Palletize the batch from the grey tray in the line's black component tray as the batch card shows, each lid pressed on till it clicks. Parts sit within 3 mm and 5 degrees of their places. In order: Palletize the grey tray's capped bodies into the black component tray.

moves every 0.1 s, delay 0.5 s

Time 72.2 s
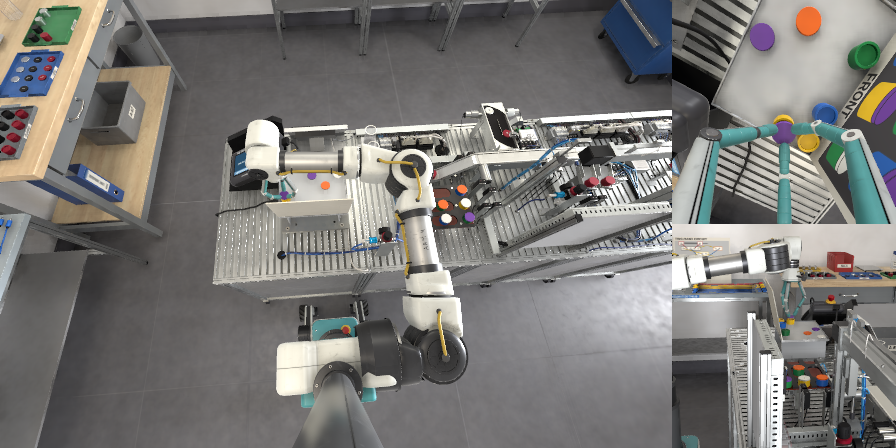C569 R452712359500600500507500400022t500484698i515509699m485509699e541639333

R499513499t500529488i462477480m538477480
Rt500531487i461477479m539477479
R499508500i460477479
R499501500m540477479
R499493499
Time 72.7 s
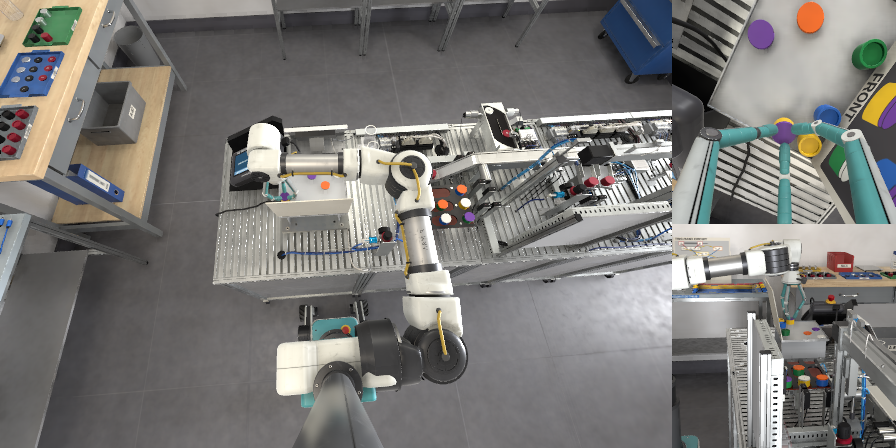C569 R452715360500600500507500400022t500484698i515509699m485510699e541641334

R499485499i460477478e500490499
R500478499e501486498
R500475498
R500480498
Ri461477478m538477479
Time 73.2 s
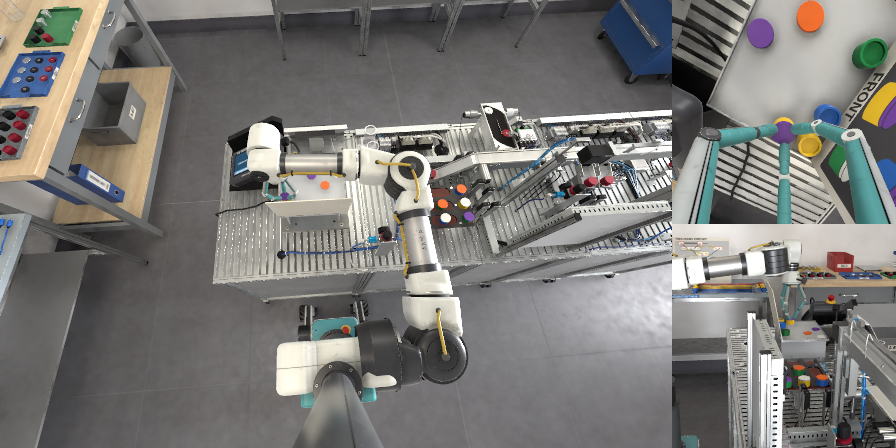C569 R452715360500600500507500400022t500483698i515509699m485509698e540641334

R499495499
hold
R499498499
hold
hold
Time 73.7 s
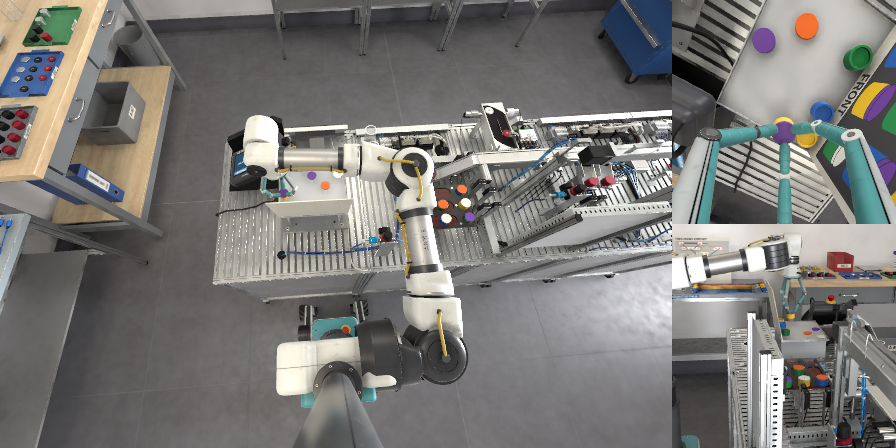C569 R452707359500600500507500400022t500484698i515509699m485510699e540637333

R510500499
R523499500
R542499501
R555498501e552500499
R563498501e561499495
R566498501e561500492
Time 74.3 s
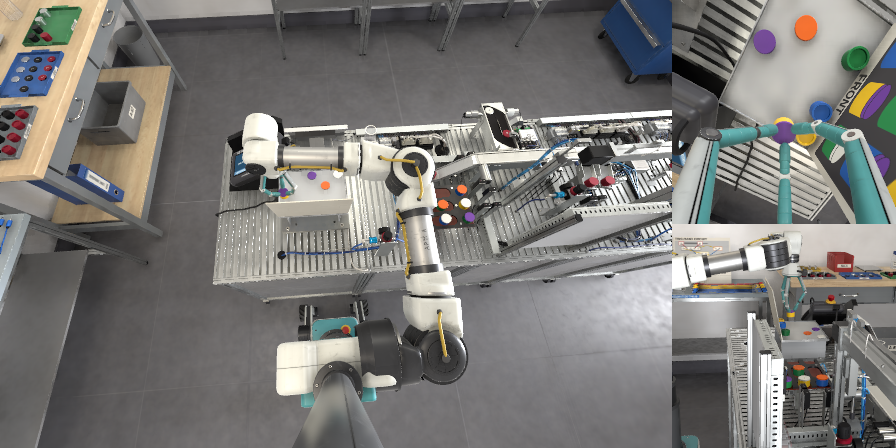C569 R452706359500600500507500400022t500484698i515509699m485510699e540636332

R567498501e562501488
R566498501e560502485
R566497501
R566498501
R566498501
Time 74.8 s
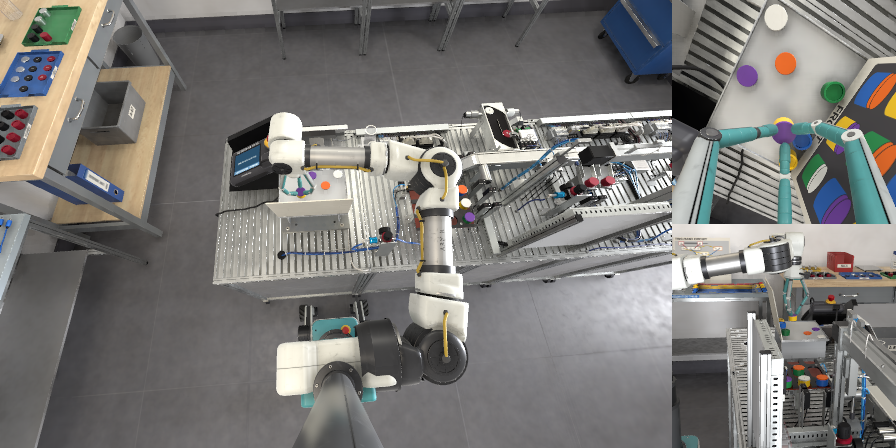C569 R470706360500600500507500400022t500484698i515509699m485510699e559636332

R566498501e552505474
R566498501e550503471
R566497501
R566498501
R566498502
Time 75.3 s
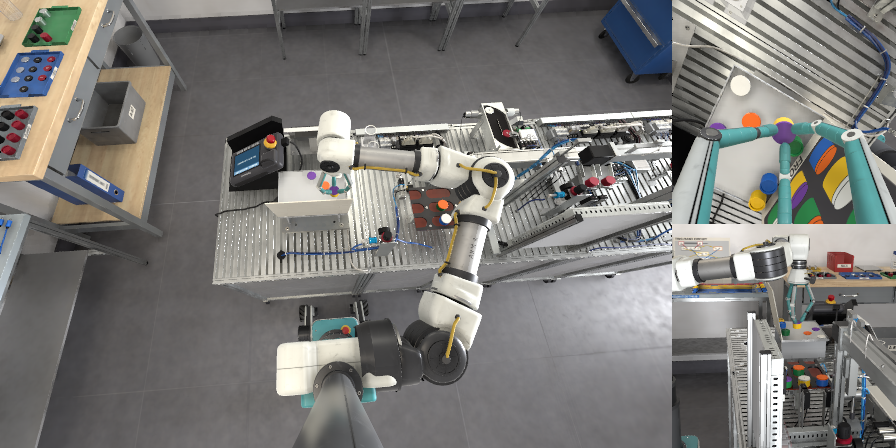C569 R499705361499600500507500400022t500484698i515509699m485510699e585637325

R567498502
R567498501e536506465
R567497501e534506464
R566497501e530505465
R566498501e527507466
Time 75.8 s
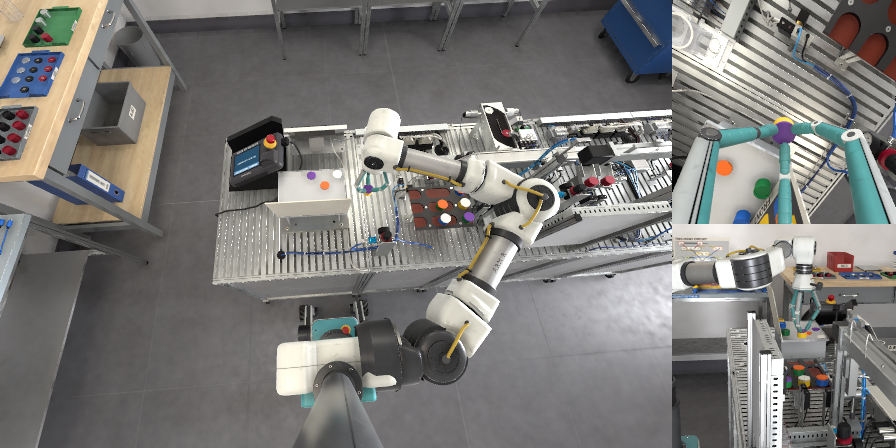C569 R529705362499600500507500400022t500484698i515509699m485510699e606639313

R566498502e524506467
R565499501
R562502501
R549508501
R533514500
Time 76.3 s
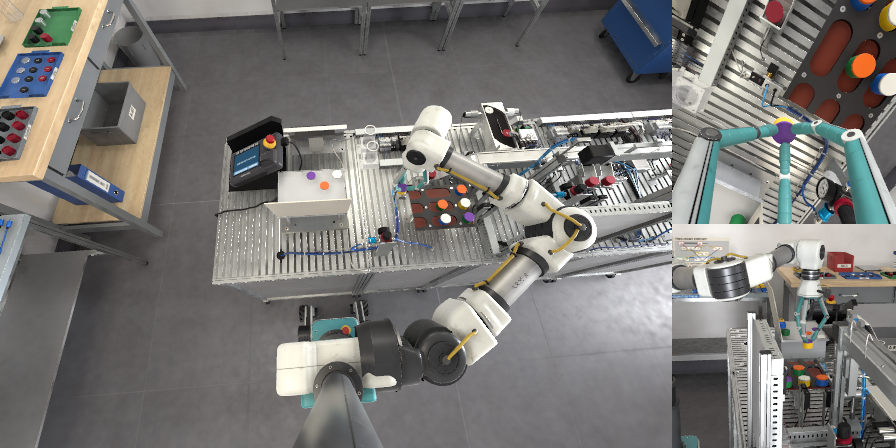C569 R558704363499600500507500400022t500484698i515509699m485510699e622642297

R516516499
R505513499
R500510499
R499508499
R499507499
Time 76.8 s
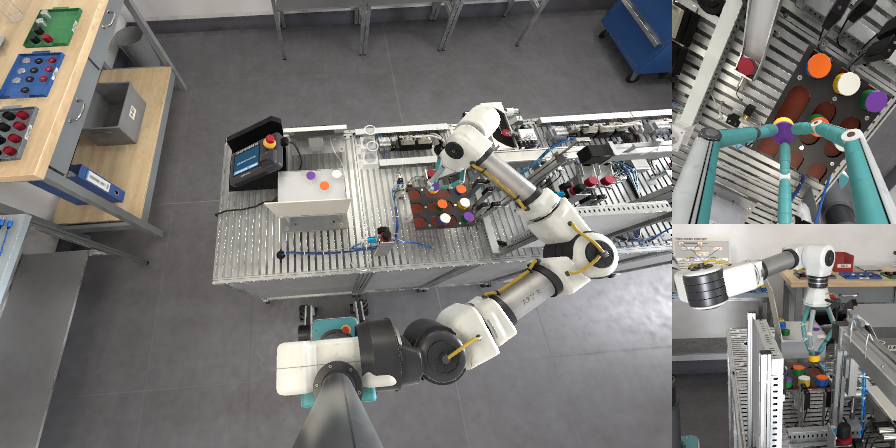C569 R586706365499600500507500400022t500484698i515509699m485510699e630645285

R499505499
hold
hold
hold
Ri461477479
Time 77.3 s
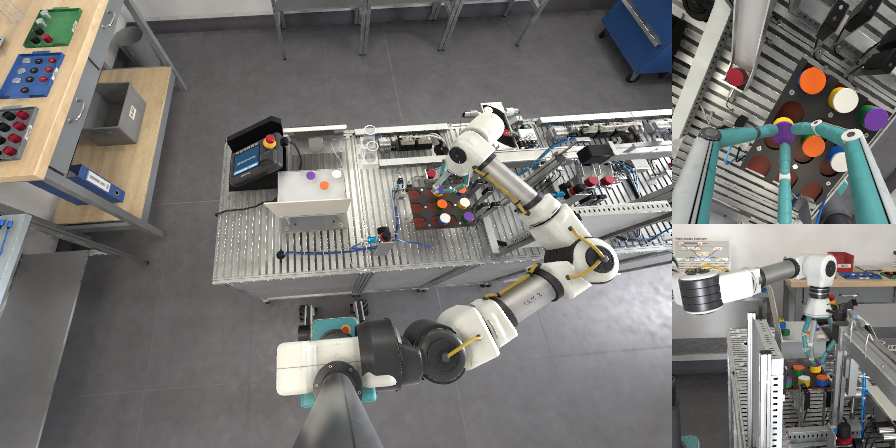C569 R590712365500600500507500400022t500484698i515509699m485510699e631648283

Rt500523492i470482486m529482486
Rt500508498i488493495m512492496
R499498499t500497501i501500500m499499500
R498497499t500496502i503501501m497501501
R492490499t500495502i503502501m496501501
R483483500t500497501m497501501
R465483502m499500500
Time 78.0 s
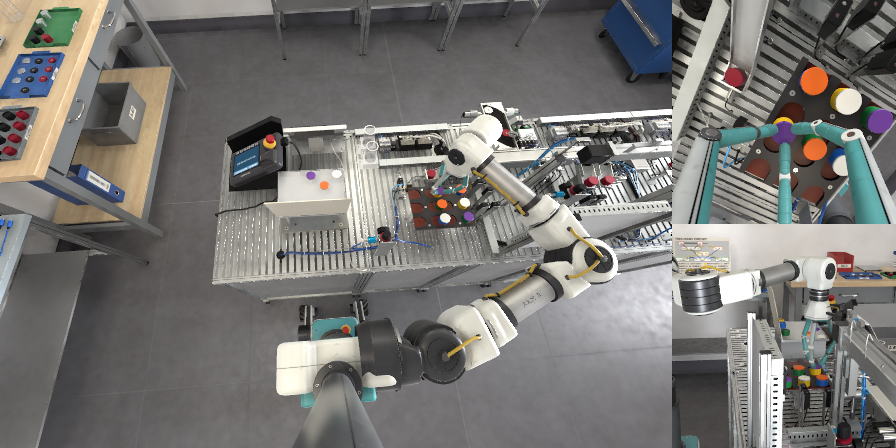C569 R590714365500600500507500400022t500484698i515509699m485510699e632648283

R448489504t500501500e484491526
R435495504e480491531
R431497505
R430498504
R430498505
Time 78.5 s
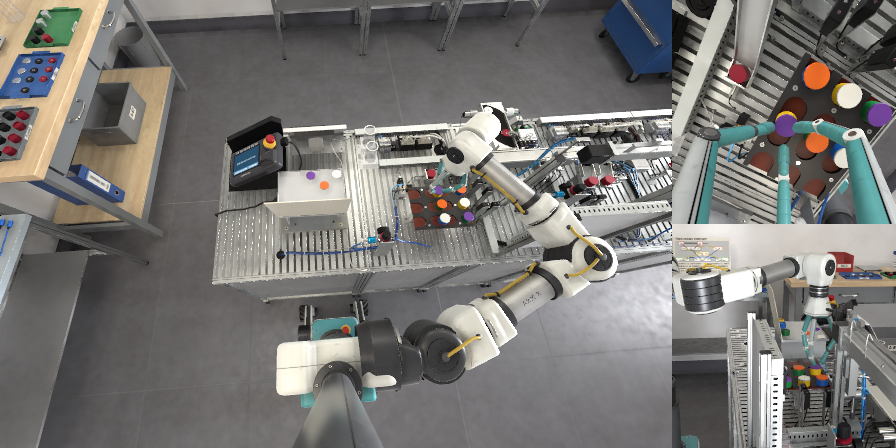C569 R587711365500600500507500400029t500479700i518510700m482510700e631647284

R430499504e467495536
R430499505e463493536
R430499504
R430499505
R430499504
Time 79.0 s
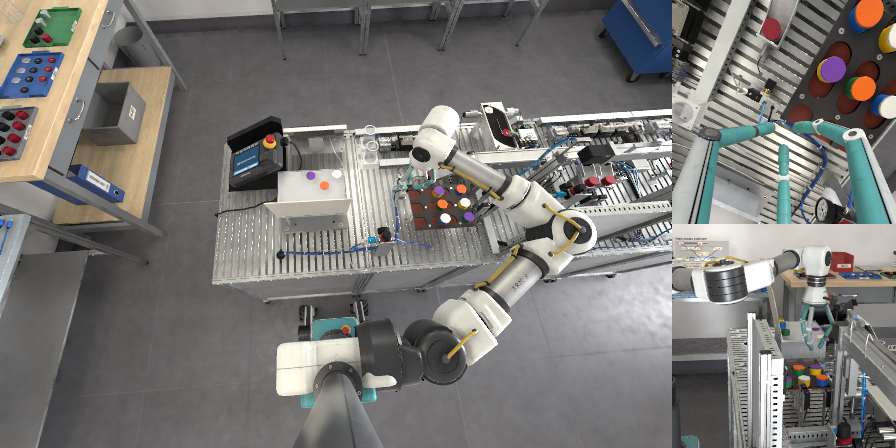C569 R559708367500600500507500400028t500480700i518510700m482510700e622643297

R431499505e452497531
R431498504e450494528
R431499505
R431501504
R434506504
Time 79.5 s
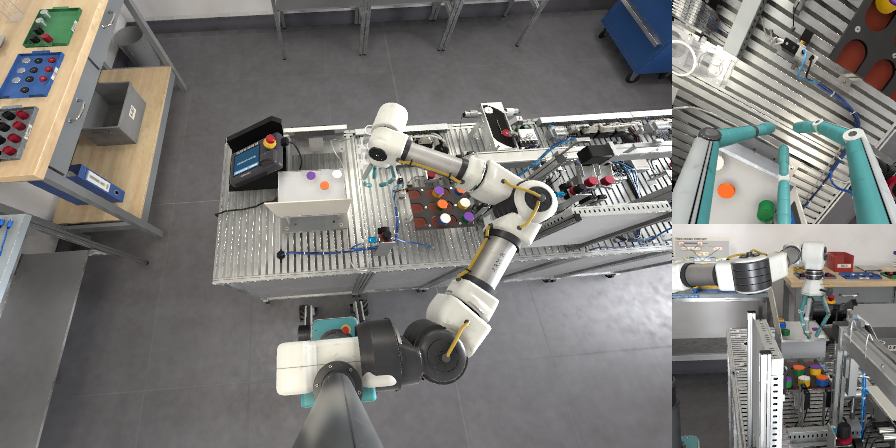C569 R529709370501600500507500400028t500480700i518510700m482510700e605641314

R448511503
R464515502
R482512500
hold
R498500499
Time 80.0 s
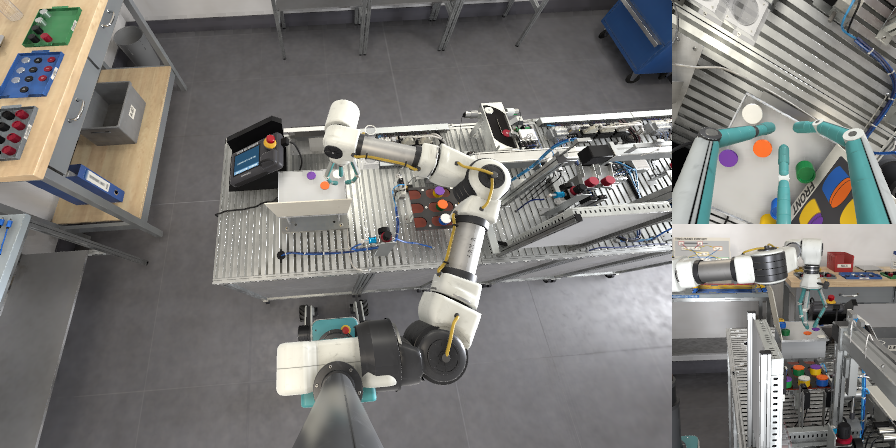C569 R500709372501600499507499400028t500480700i518510700m482510700e582639327

hold
R499499499
R499500499e500499500
R499506499e500501500
R499511499
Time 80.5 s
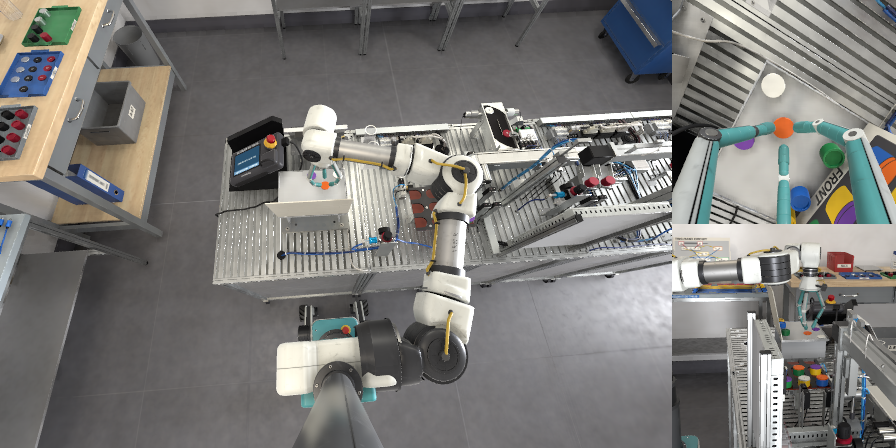C569 R488714373500600500507500400028t500480700i518510700m482510700e570642331

R499514499
R499512499
R499507499
hold
R499500499
Rt500501500i497498500
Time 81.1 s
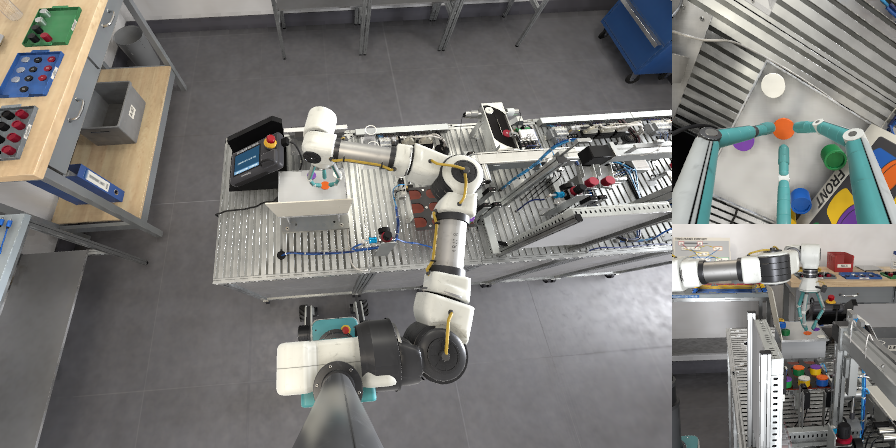C569 R488716373500600500507500400028t500480700i518510700m482510700e570643331

Rt500508497i491495497m509495497
R499500499t500509497i490494496
Ri491495496m510495497
R499499499t500507498i491495497m509495497
R499492499t500508498i489494497m511494497
R498484497t500510497i488493496m512493496
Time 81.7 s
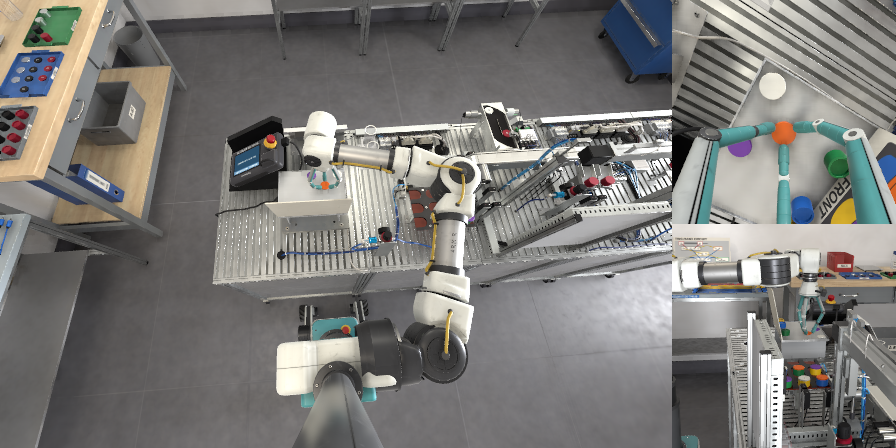C569 R488719373500600500507500400028t500480700i518510700m482510699e570644331

R489475492t500511497i486492495m513492495
R478473483i485491494m515491494
R465480474t500513496i483490493m516490494e478488503
R455489468t500514495i482489492m518489493e471491504
R451496464t500515495i481489492m519489492e468495504
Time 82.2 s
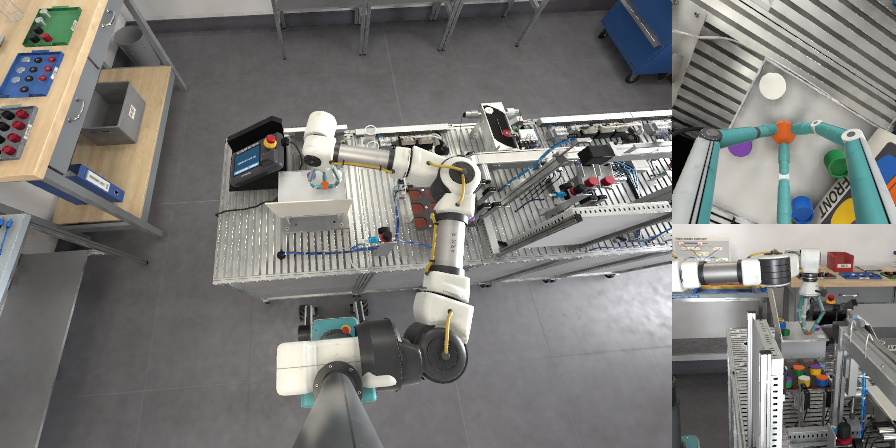C569 R488719373500600500507500400022t500483699i515509699m485509699e569644331

R449499463t500516495i479488492m520488492e464498504
R450499464t500517494i478487490m522487491e463499503
R453500465t500518493i477486489m523486490e463500502
R461501471t500519493i475485489m524485489e469501501
R471502478t500520493i474484488m526484489e478502500
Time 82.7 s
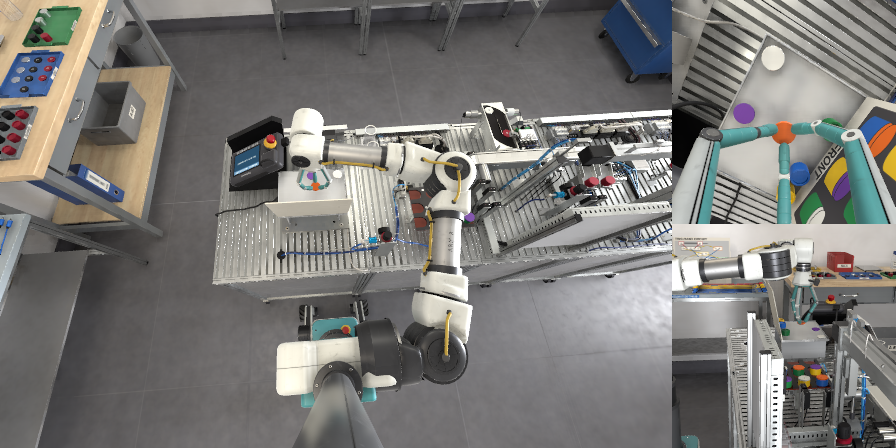C569 R477710366500600500507500400022t500484699i515509699m485509699e563639332

R483502487t500521492i473484487m527484488e487502500
Rt500522492i471483486m528483487e495502500
Rt500523491i470482485m530482486
Rt500524491i469481485m531481485
hold
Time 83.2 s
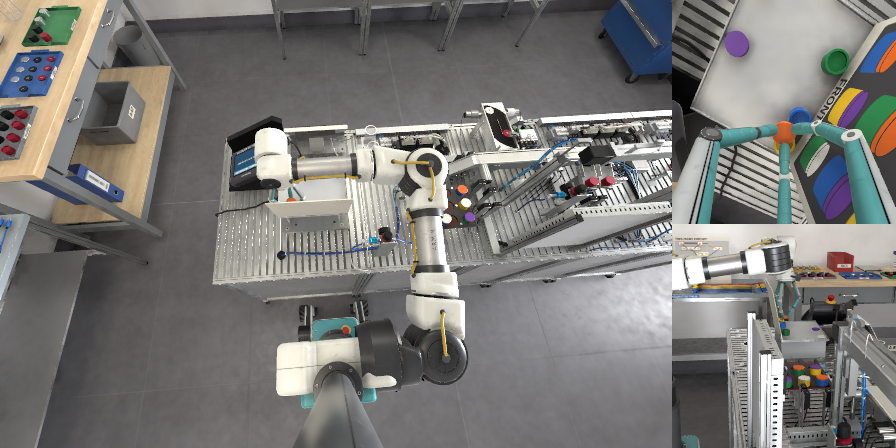C569 R457710351500600500507500400022t500484698i515509699m485510699e547638333

hold
R499503499
R498506499
R498508499
R498508499
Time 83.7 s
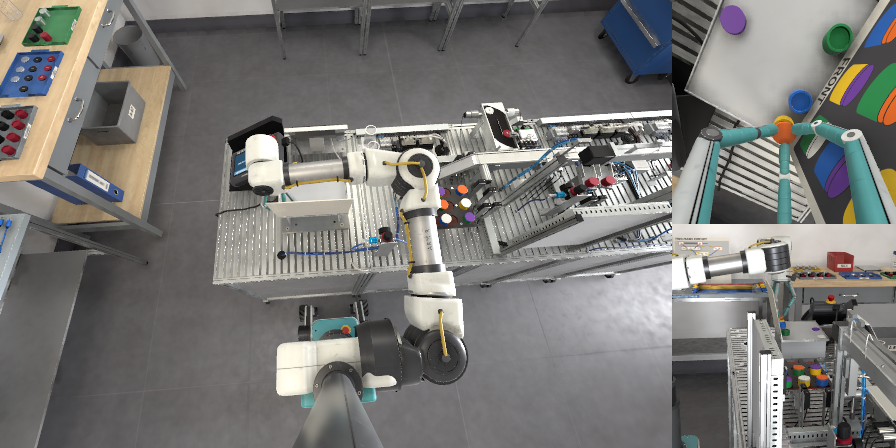C569 R453711348500600500507500400022t500484698i515509699m485510699e544638333

R499509499
R499510499
R499512499
R499513499
hold
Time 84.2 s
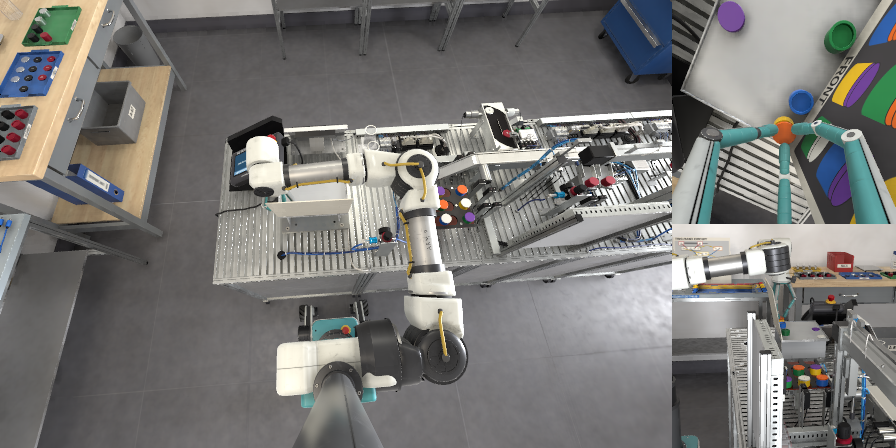C569 R453713348500600500507500400022t500484698i515509699m485510699e544639333

Rt500526489i466480483m533480484
R499505500t500527489i465479482m534479483
R499498499t500528489i464479482m535479483
R499489499t500530488i461478480m538478481
R500481499t500531487m538477480e503487498
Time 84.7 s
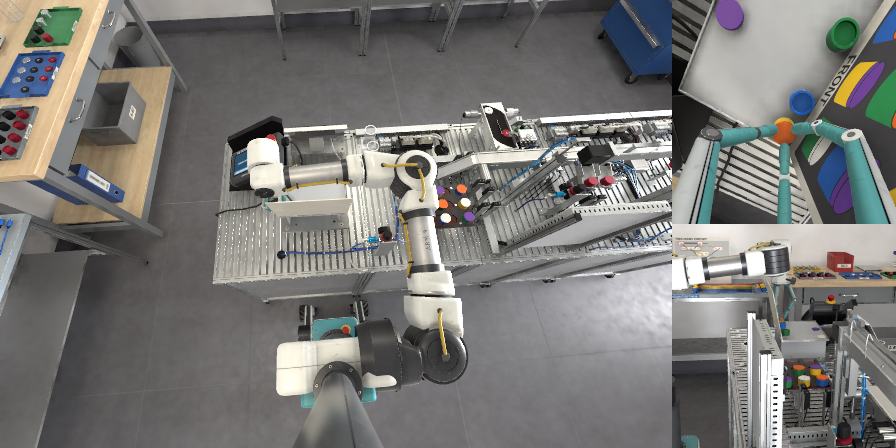C569 R452715349500600500507500400022t500484698i515509699m485510698e543641334

R500475501t500530488i462477480m537477480
R500477503t500529488i463478480m536478481
R499485503
Rt500528489i464478482m535479482
hold
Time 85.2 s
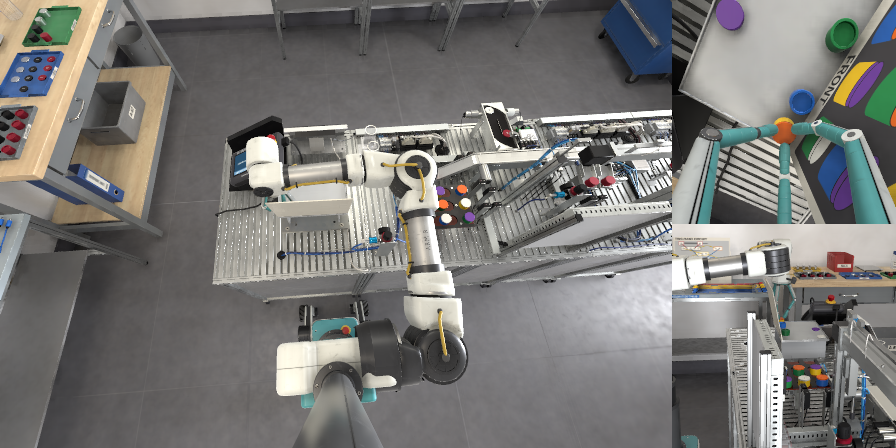C569 R453713348500600499507499400022t500484698i515509699m485510699e543640333

hold
hold
R510498500t500527490i465479482m534479483
R522498501
R540497503
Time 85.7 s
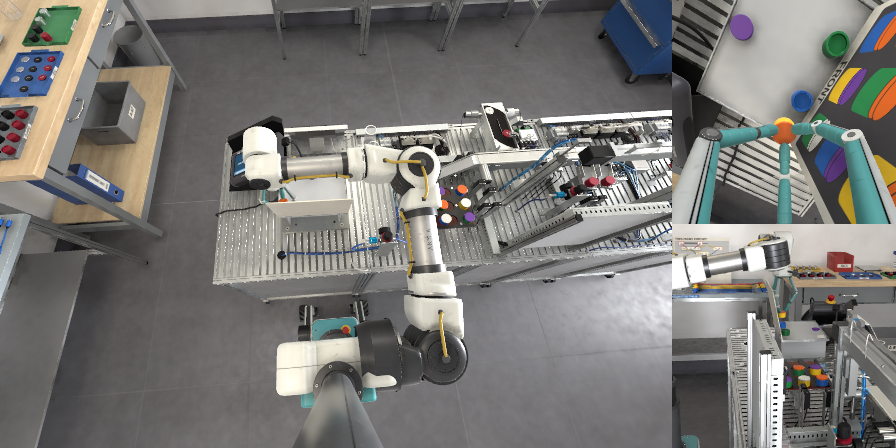C569 R453706349500600500507500400022t500484698i515509699m485510699e543636332

R552498504t500526490i466480483e552500497
R561498505m533480484
R564497505
R564497505
R564497505e557503485
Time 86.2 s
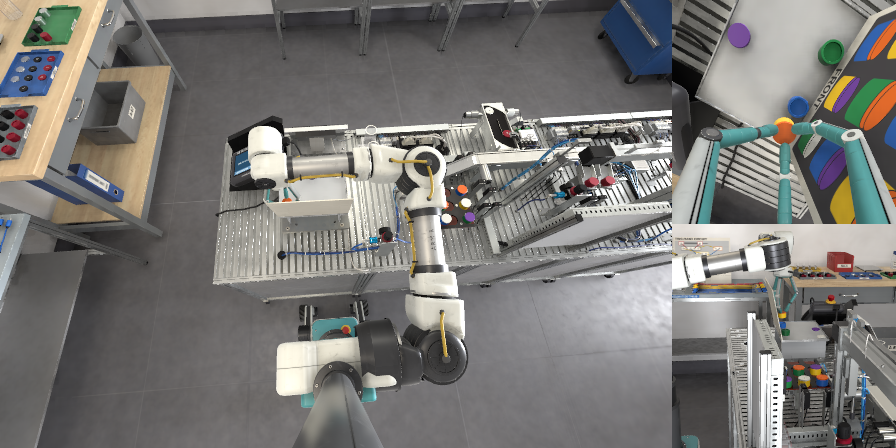C569 R458706350500600500507500400022t500484698i515509699m485510699e547636333

R564497505e557501481
R564497505
R564497504
R564498501
R564498498
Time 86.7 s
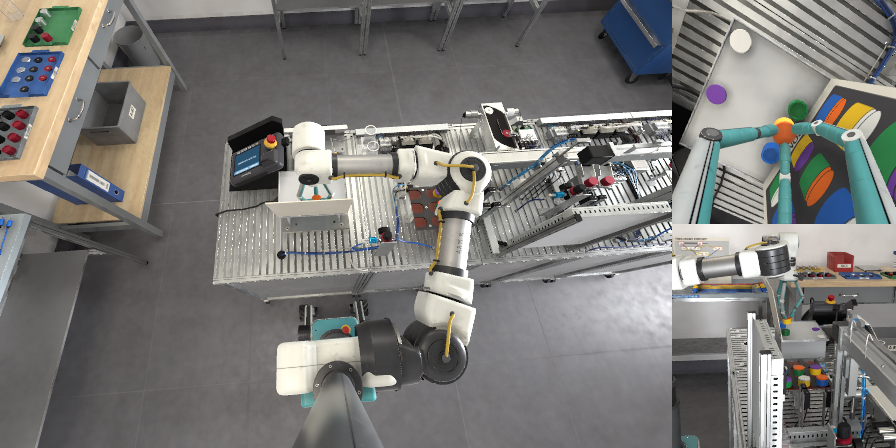C569 R484706353499600500507500400022t500485698i515509699m485510699e571637330

R564497493e550504466
R563497488e550505462
R562498484e549505458
R561499480e547508455
R560499477e543509453
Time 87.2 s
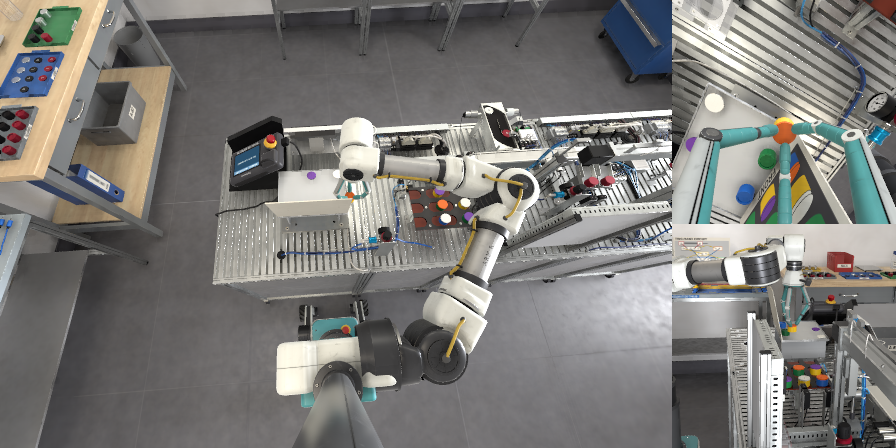C569 R513705355499600500507500400022t500485698i515509699m485510699e595638320

R560498475e542511449
R559499474e538511447
R558501474e535512445
R555503475e531512445
R543509480
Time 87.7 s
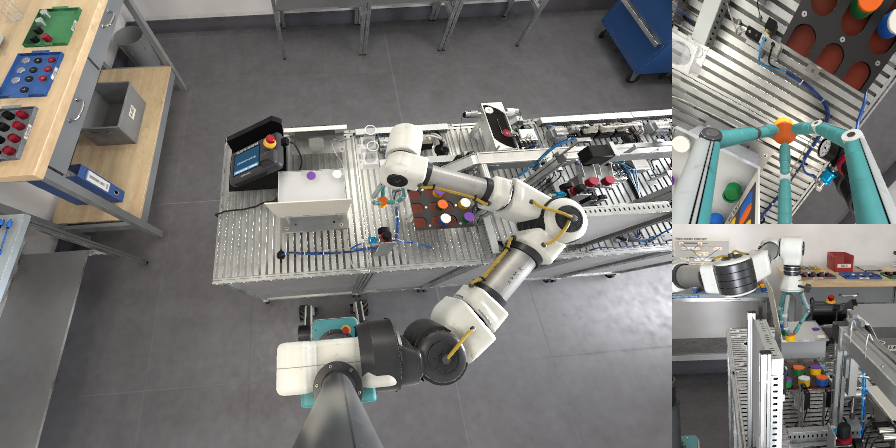C569 R540704349499600500507500400022t500485698i515509699m485510699e617640303

R529514486
R513516493
R504514497
R500511499
R500508499
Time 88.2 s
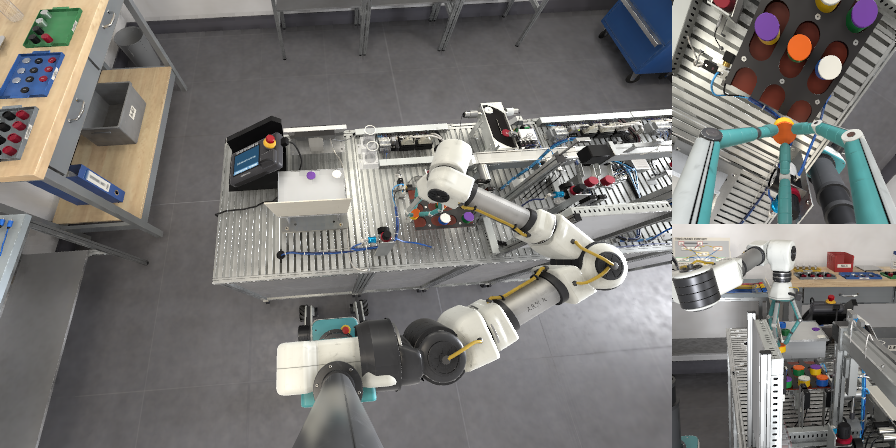C569 R566705339499600500507500400022t500485698i515509699m485510699e633645280

R500507499
R500505499
R500503499
hold
hold
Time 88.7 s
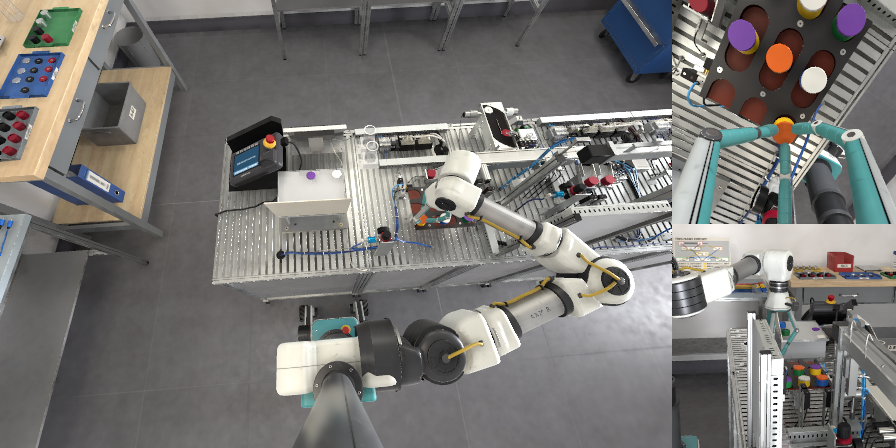C569 R571712336500600500507500400022t500485698i515509699m485510699e636648273

Rt500523491i469482485m530481486
R499499499t500512496i482489493m517488493
R499498499t500500501i497498499m503497499
Rt500495501i503501500m497500500
R496494500t500495502m497501501
R492486502t500495501
R480483508t500499500
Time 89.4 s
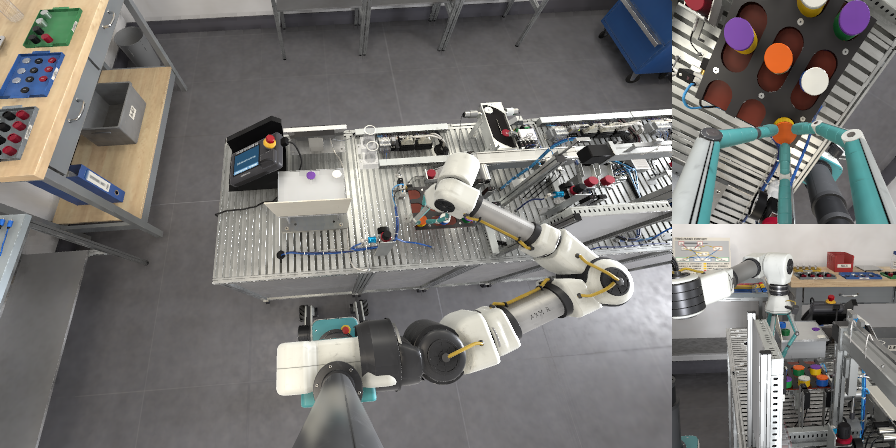C569 R572714336500600500507500400022t500484698i515509699m485510699e637649272

R464486517
R449492523e476490548
R442496527e470490553
R440498527e466491552
R440498527e462491550
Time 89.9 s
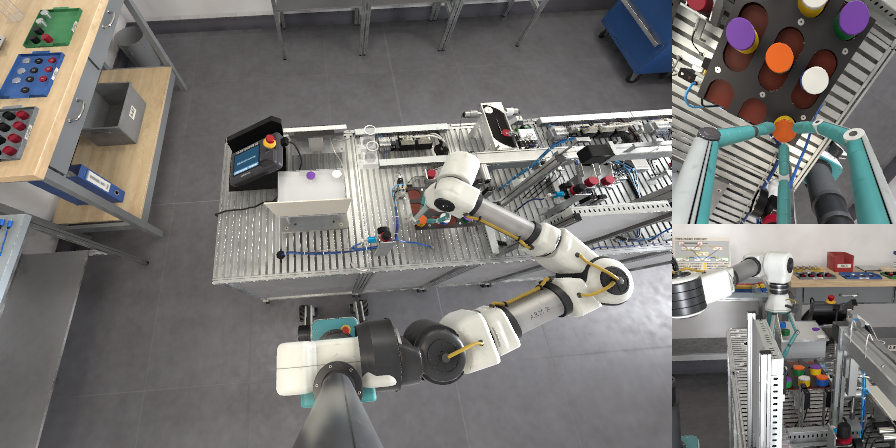C569 R571712337500600500507500400029t500479700i518510699m482510700e636648273

R440498527
R440499527
R440499528
R440499527
R440499527e450497536
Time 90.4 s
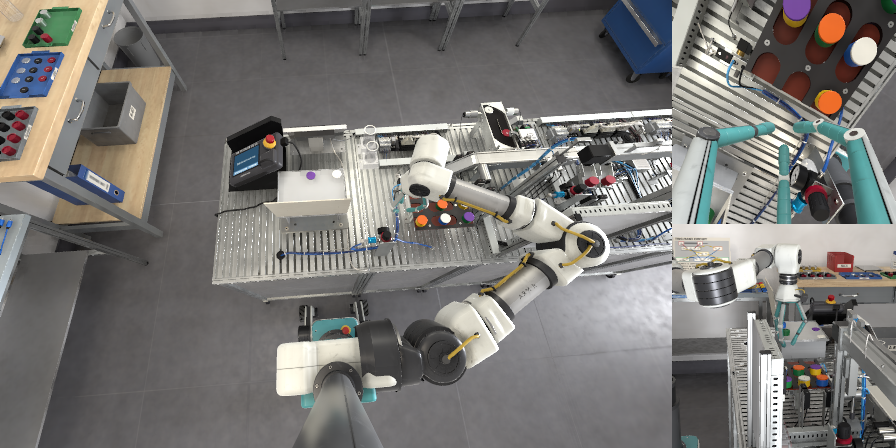C569 R551708346500600500507500400029t500479699i518510699m482510700e625644293

R440499527e449495532
R440498528
R441498527
R440499527
R441499527
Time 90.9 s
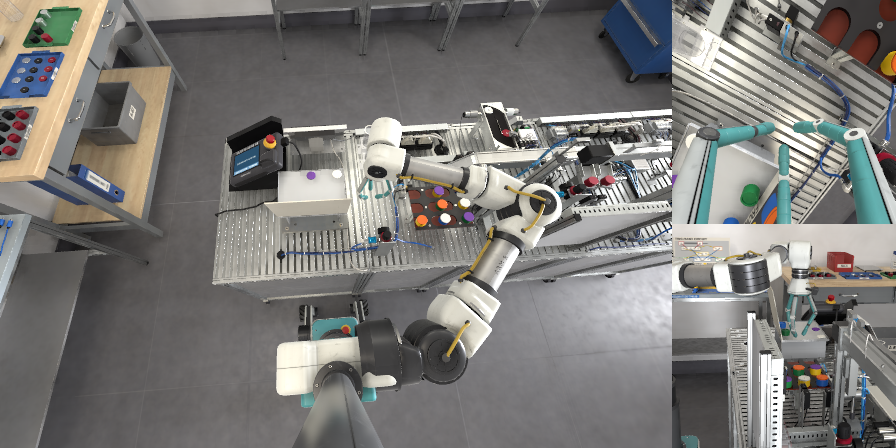C569 R526709359501600499507499400029t500479699i518510699m482510700e605642314

R441501527e439501517
R442504526e439502513
R450509522
R463514516
R478514509
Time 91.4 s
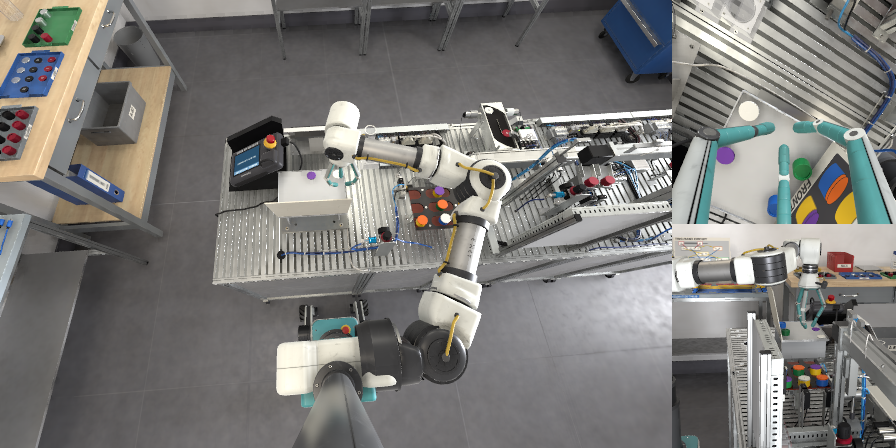C569 R500709371500600499507499400029t500479699i518510699m482510700e580640328

hold
R497502501
hold
hold
hold
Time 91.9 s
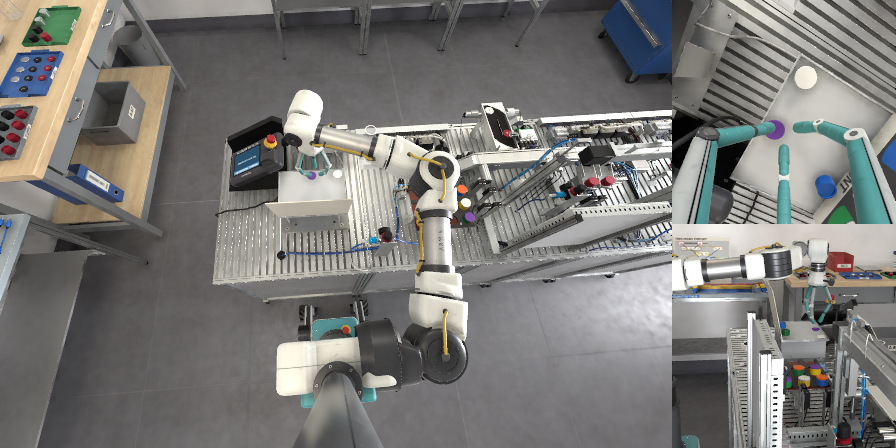C569 R478712382501600499507499400029t500479699i518510699m482510700e555641333

R499506499
R499512499
R499515499
R499512499
hold
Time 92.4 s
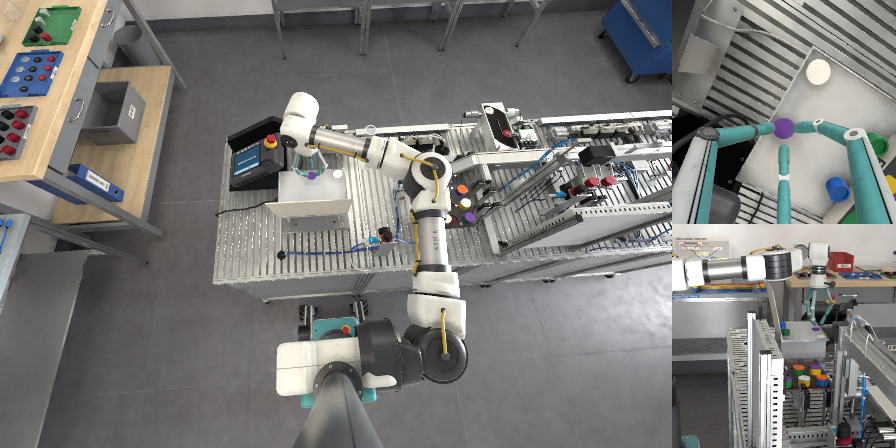C569 R475714383500600500507500400029t500479699i518510699m482510700e553643333

R499503498
hold
Rt500504500i496498500m501500500
Rt500507498i491495497m510494497
hold
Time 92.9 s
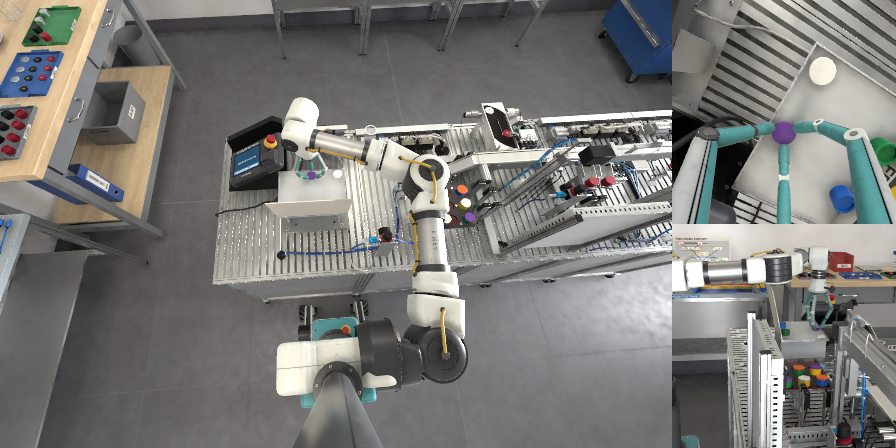C569 R475719383500600500507500400029t500479699i518510699m482510700e553645333

Rt500507498i492495497m511494497
R499495499t500506499i491495498m510494497
R499487499t500507498i490495497m511494496
R497478491t500509497i488494496m513493495
R493473477t500510497i487493495m514492495e505484498
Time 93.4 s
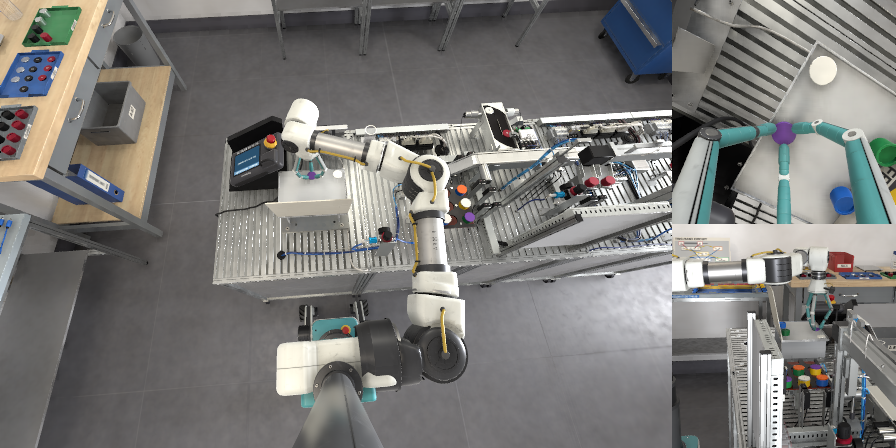C569 R475719384500600500507500400022t500483698i515508698m485509699e553646334

R488477460t500511496i485492494m515491494e507485498
R484486446i484491494m517490494e508489498
R482494439t500513496i483490493m518489493e506495499
R481498437t500514495i481490492m520488492e504496499
R483501443t500515495i480489492m521487491e500499500
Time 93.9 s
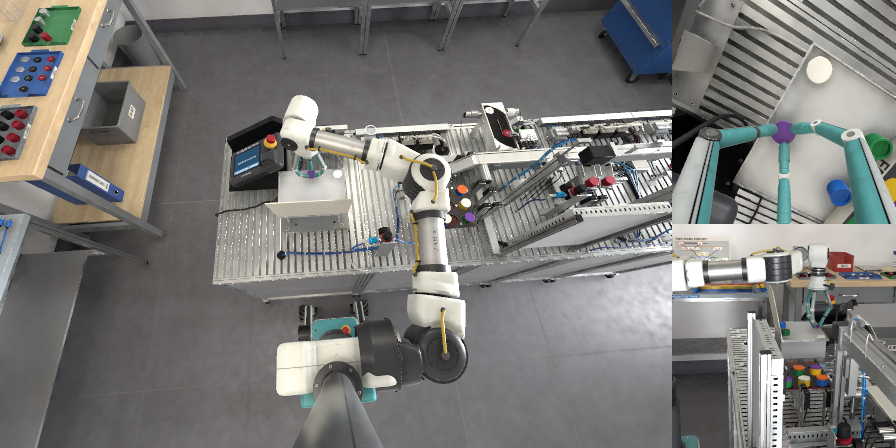C569 R475715382500600500507500400022t500483698i515508699m485509699e553644333

R486502454t500516495i479488491m522487491e499500500
R491503469t500517494i477487490m524486489e499500500
R495502484t500518494i476486490m525485489e499500500
Rt500519493i475486489m526484488e501501500
R499499498
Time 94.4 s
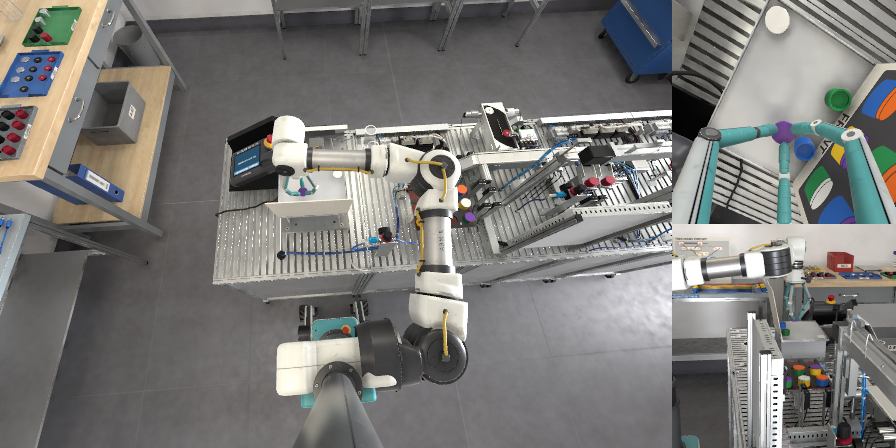C569 R468710359500600501507501400022t500483698i515508699m485509699e556639333

hold
hold
R499502499
R499506498
R499509498
R499509498
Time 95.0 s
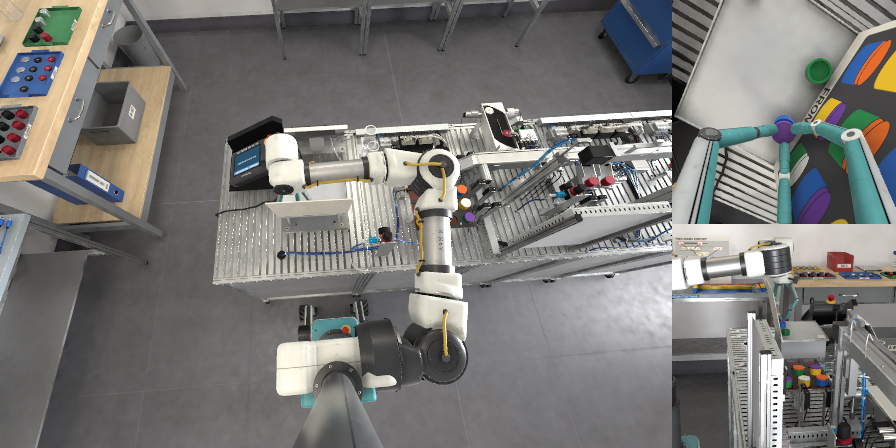C569 R465711349500600500507500400022t500483698i515508699m485509699e555639333

R499509499
R499510499
R499511499t500521493i473484488m528483487
R499512499t500524491i469482485m532481484
R499512499t500528489i464480482m536478481
R499511499t500530487i461478480m539477479
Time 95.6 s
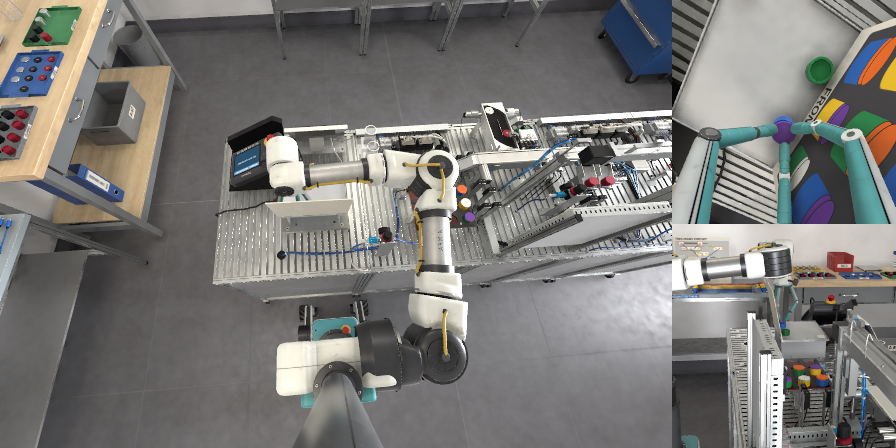C569 R465714348500600500507500400022t500483698i515508699m485509699e555640333

R499504499t500531487i460478479m540476478
R499497499
R499488499t500532487i460478479
R499480499
R499475500t500528488i463479481m537478480
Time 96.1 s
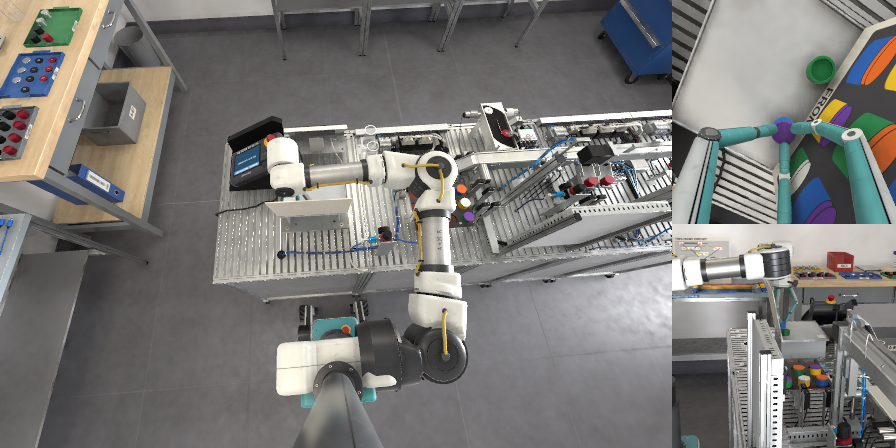C569 R464715350500600500507500400022t500483698i515508698m486509699e555641334

R499477503t500522492i471484487m529482486
R499485503
hold
R500497499
hold
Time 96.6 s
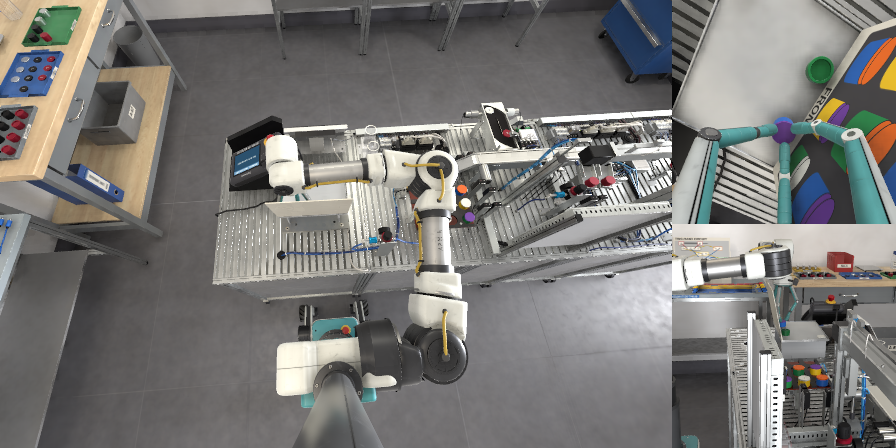C569 R465712348500600500507500400022t500483698i515508699m486509699e555640333

hold
hold
R510499500e511499499
R524499502e524498497
R543498504e542500494
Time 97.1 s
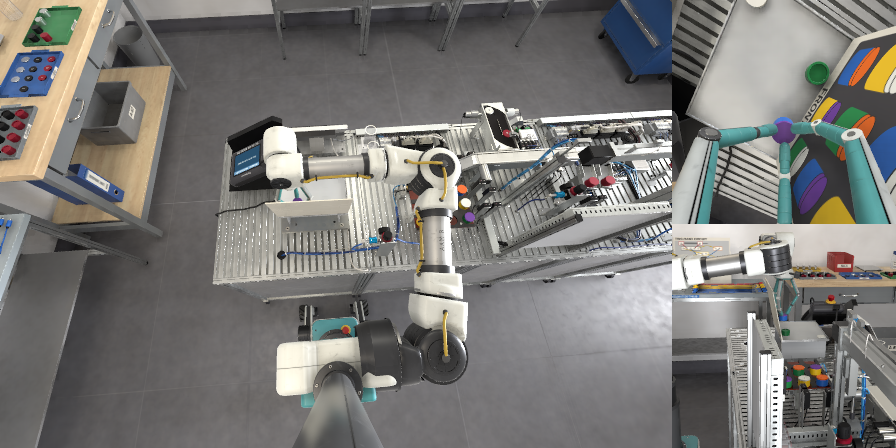C569 R465706350500600500507500400022t500483698i515508699m486509699e555637333

R557497505e554501490
R565496506
R568496506
R568496506
R568497506e557504476
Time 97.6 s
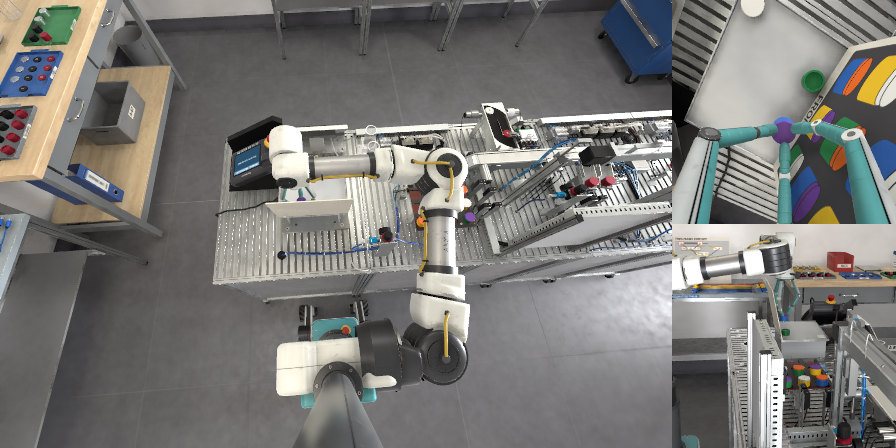C569 R470706350500600500507500400022t500483698i515508699m486509699e559636332

R568497505e556502472
R568497503
R568497500
R568497498
R568498496
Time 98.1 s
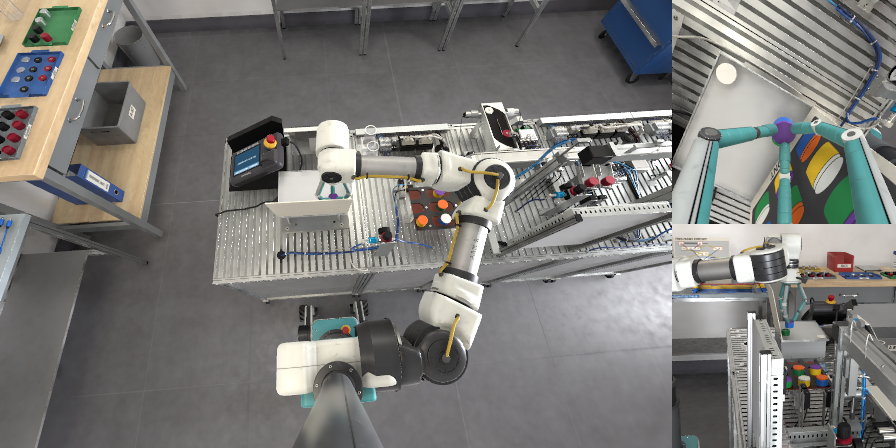C569 R499705354499600500507500400022t500483698i515508699m486509699e583638326

R568498493e547508457
R568498490e543506455
R567499489
R567500489
R564503489
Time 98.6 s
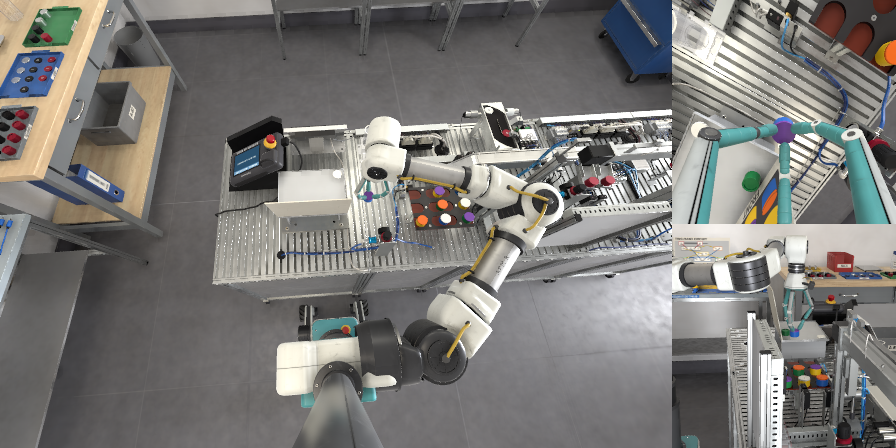C569 R529704355499600500507500400022t500483698i515508699m486509699e607640312

R551509491
R534515493
R516516496
R506514498
R501510499
